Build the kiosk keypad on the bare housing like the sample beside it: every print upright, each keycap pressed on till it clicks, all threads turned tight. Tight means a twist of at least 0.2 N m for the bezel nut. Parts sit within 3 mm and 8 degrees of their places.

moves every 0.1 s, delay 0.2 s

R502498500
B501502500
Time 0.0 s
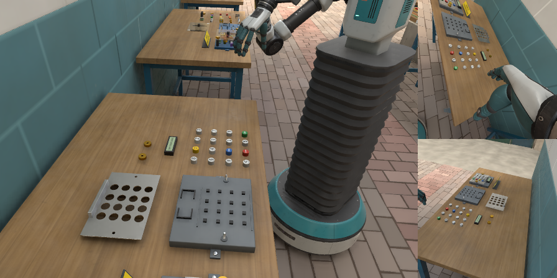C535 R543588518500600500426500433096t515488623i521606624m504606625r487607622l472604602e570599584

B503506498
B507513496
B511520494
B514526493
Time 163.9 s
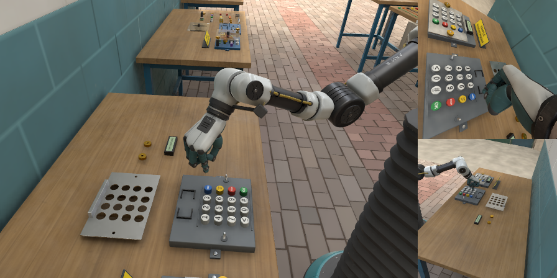C535 R501625393499600500433499426000t521544580i517546624m506543575r490540566l478538560e591595427

B535517492
B539519491
B542520490
B544522490
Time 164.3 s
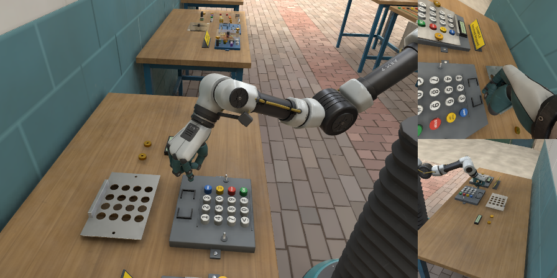C535 R490625384499600500431500427000t521544580i517546624m506543575r490540566l478538560e581595416

B546523490
B548523489
B549523489
B548523489
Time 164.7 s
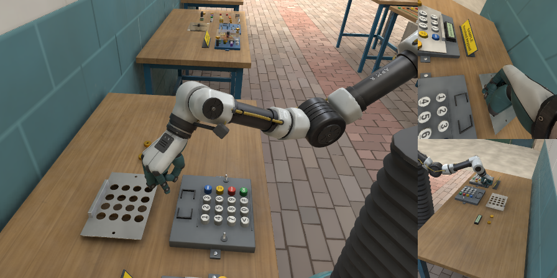C535 R476625373499600500429500429000t521544580i517546624m506543575r490540566l478538560e568595402

B546523489
B544522490
B541520491
B539518491
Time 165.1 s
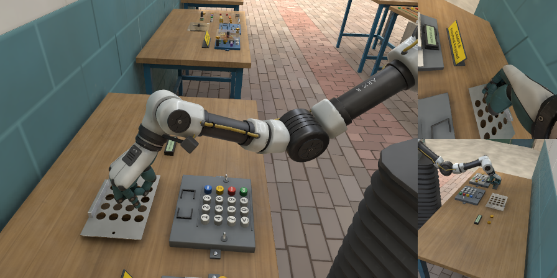C535 R462625362500600500427500432000t521544580i517546624m506543575r490540566l478538560e555595388

B535517492
B530515493
B524512495
B519509496
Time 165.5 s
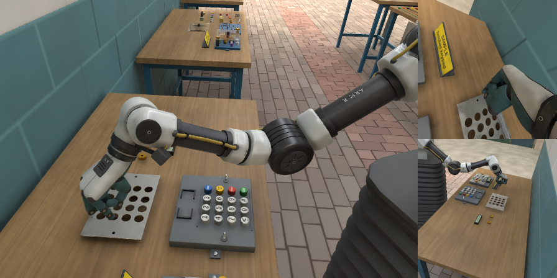C535 R450625354500600500425500433000t521544580i517546624m506543575r490540566l478538560e544595378

B513507497
B507504498
hold
hold
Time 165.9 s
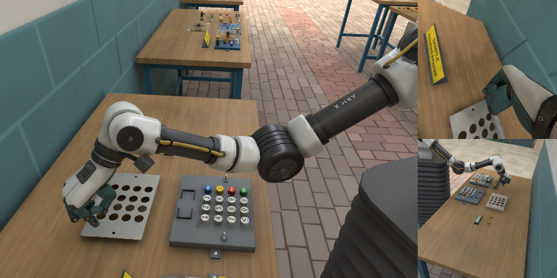C535 R446625350500600500425500434000t521544580i517546624m506543575r490540566l478538560e540595374

hold
hold
hold
hold
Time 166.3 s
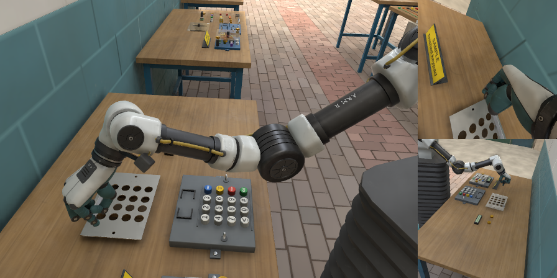C535 R446625351499600500425500434000t521544580i517546624m506543575r490540566l478538560e540595374

hold
hold
hold
Ri500502501
Rt500500507i499509503m500500503
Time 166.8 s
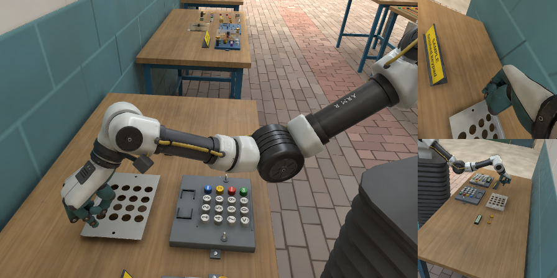C535 R446625350500600500425500434000t521544580i517546624m506543575r490540566l478538560e540595374

Rt498495525i498527505m499504520
Rt496473541i501539504m498521540
Rt495450534i504542499m500553544
Rt497455517i506533495m501552527l501501500
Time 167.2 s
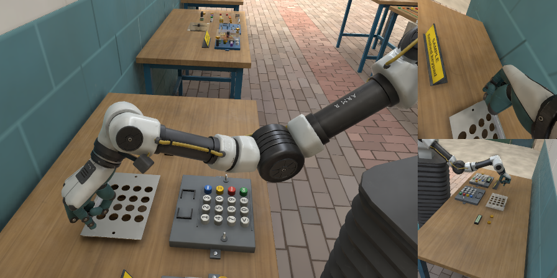C535 R446625350500600500425500434000t520542598i516565628m506544589r490540566l478538560e540595374

Rt498469501i506520496m502539508
Rm501518500
hold
hold
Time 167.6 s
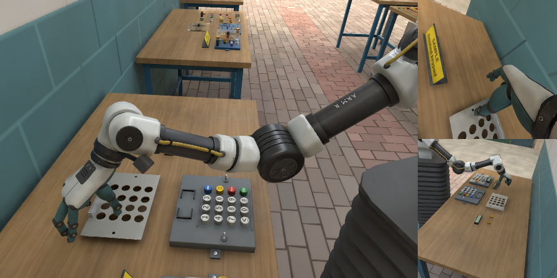C535 R446625350500600500425500434096t515491624i523603625m506602625r490540566l479539560e540595374

hold
R504498507t500504501i500494501m500495500
R506499517t500511501i500485501m500488500
R510500530t500515501m500488500
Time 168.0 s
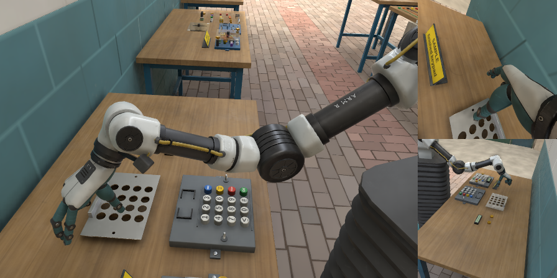C535 R446625351500600500425500434096t515489623i524604625m506605625r490540566l479539560e540595375

R512500539500501500500t500512500i500489500m500488500
R515500548500505500500t500511500i500489500m500488500
R516501553500509500500t500513500i500488500m500488500
R517501554500513500500t500512500i500490500m500488500
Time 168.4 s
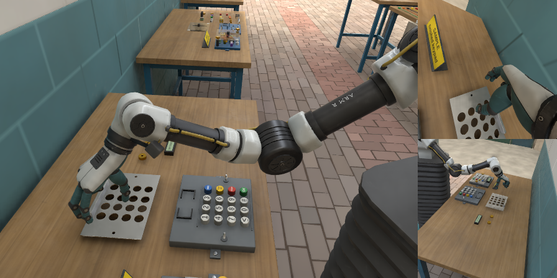C535 R450626367499600500423500436067t515506624i524586626m506589625r490540566l479539560e544599388

R517501555500515500500t500503500i500499500m500499500
R517501554500516500500t500506499i500497499m500497499r500500498l500500498
R516501555500516500500t500499500i500499500m500499500r501500500l501500500
R517501555500515499500t500503500i500496500m500496500r501500500l500500499
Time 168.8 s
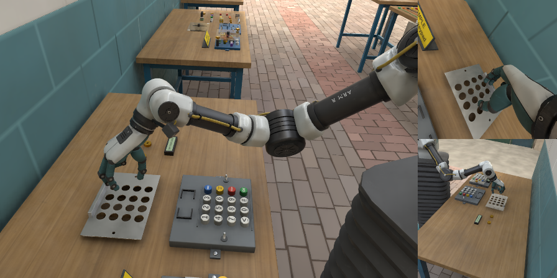C535 R456627390499600500412499453049t515516624i524578625m506581625r490540565l479539559e553602409

R517501554500515499500t500501500i500499500m500497500r500500501l500500501
R517501554500516500500t500504500i500498500m500499500
R517501555500516500500t500499500i500501500
R516501555500515500500t500499500m500499500
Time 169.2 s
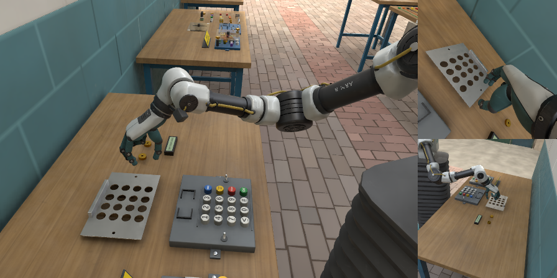C535 R462628414500600500403500474043t515518624i524575625m506577625r490540566l478539559e564596430

R516502554500515500500t500499500i500501500
R516506553500516500500
R516511551500515500500
R513517542500509500500
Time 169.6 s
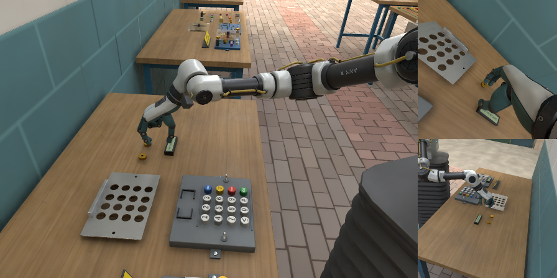C535 R468630437500600500400500497043t515518624i524576625m506576625r490540566l478539560e573581448

R509521532501504500500
R506521517
R503516506
R502508501
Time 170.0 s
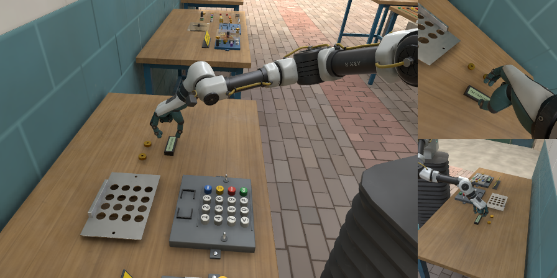C535 R472639451500600500400500506043t515518624i524576625m506576625r490540566l478539560e577577451

hold
hold
hold
hold
hold
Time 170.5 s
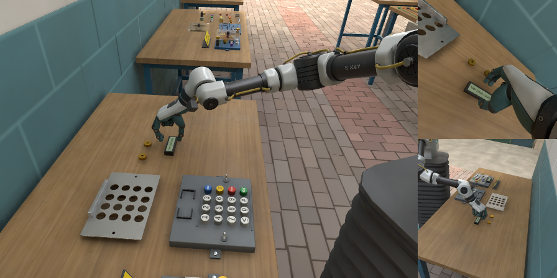C535 R472641452500600500400500505043t515518624i524576625m506576625r490540566l478539560e577580450

hold
R501506498t500505500i500495500m500496500
R502514498
R502515498t500505500i500495500m500496500
R501509499t500504500i500495500m500496500
R501504498t500504500i500495500m500496500
R501501499t500504500i500495500m500496500
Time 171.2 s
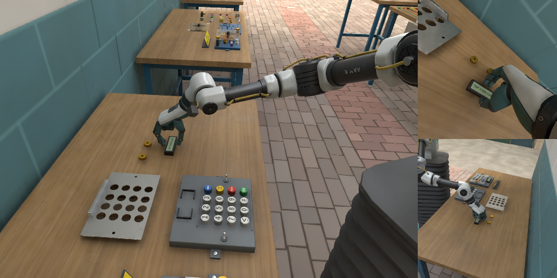C535 R473646452500600500400500505033t515523624i524570625m506571625r490540566l478539560e577585447

Rt500501500i500499500m500496500
Rt500499500m500496500
Rt500504499i500497499m500499500
R501498499t500511498i499495499m500498499r500500498l501500498
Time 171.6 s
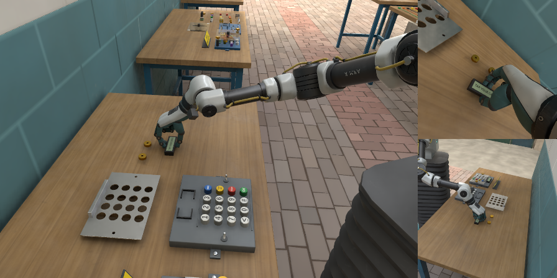C535 R472647452500600500400500505028t515524625i524567626m506567625r490540566l478539560e577586446

R501492498t501516496i499493498m500496498r500500497
R501484496i499493498m500495498r500500497l501500497
R503474490i499491498m500493497r500500497
R506469480m500493498r500500497l501500497
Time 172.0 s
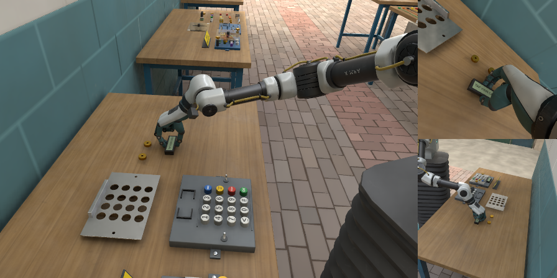C535 R473645451500600500400500506026t515527624i524567625m506567625r490540563l479539557e577583448

R509472466r500500497
R511479454t502514496i499492498r500500497l500500498
R513487448r500501497l500500498
R513493447
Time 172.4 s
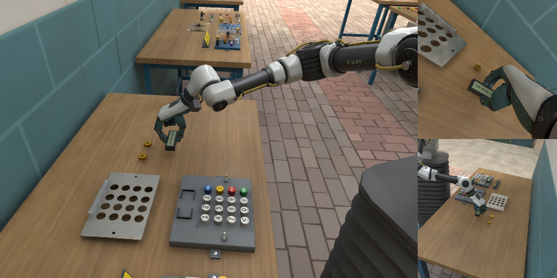C535 R476635439500600500400500505025t515526624i524566625m507567625r490540560l479539554e579572454

R513497447r500501498l500501498
R513498446
R513498446
R512498446r499501499l500501499
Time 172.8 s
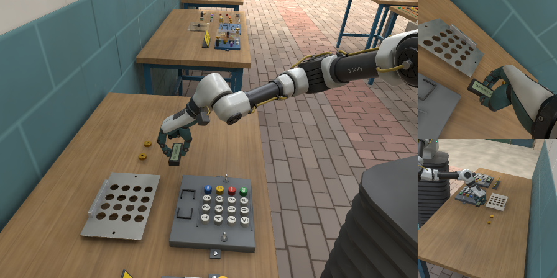C535 R482633417500600500400500506025t515526624i524566625m507567625r490541557l479540552e582588447

R513499446
R513500447
R511502453r500502499l500501500
R509504460
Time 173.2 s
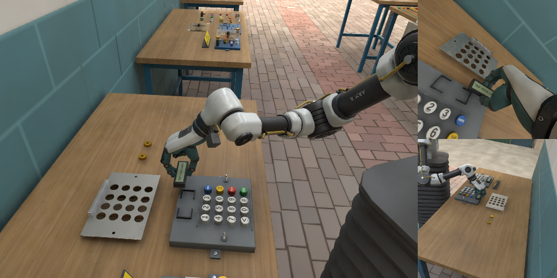C535 R488633395500600500400500506025t515526624i524566625m507567625r490542556l478541551e583612422

R507506473
R504507484
R502505493
hold
